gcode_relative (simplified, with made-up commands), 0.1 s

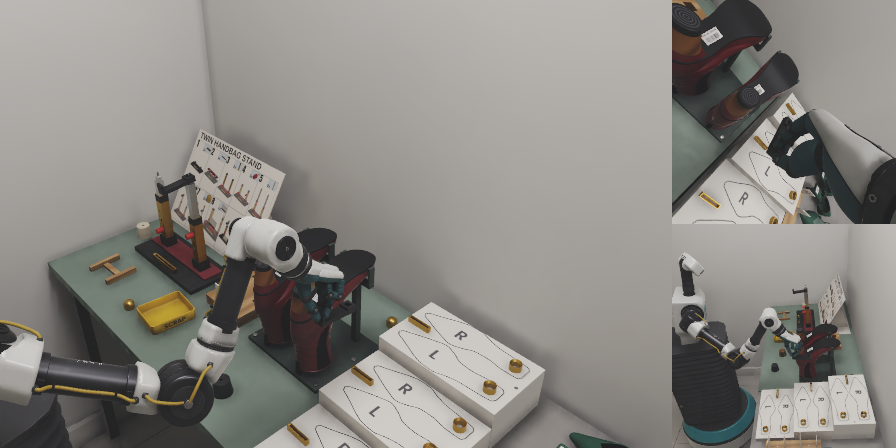R 561 -463 263, -6 -21 -98, 100 -1 -6, 2, tips 18 37 124, 24 55 125, 9 53 125, -10 43 56, -22 42 51. Base. Camera -211 -1095 1076, 68 52 -52, 61 -79 0

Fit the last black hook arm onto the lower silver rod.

G91 G1 X10.2 Y9.0 Z11.5 A0.1 B-0.6 C-3.9 S0.0
